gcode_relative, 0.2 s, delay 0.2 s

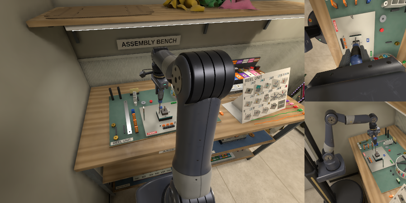R 524 -33 231, 0 -1 -100, 99 15 0, 31. Base. Camera 21 133 688, 69 -18 -70, -25 -97 0

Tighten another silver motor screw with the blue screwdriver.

G91 G1 X-1.6 Y0.4 Z-5.9 A-0.1 B-0.4 C2.4 S21.7
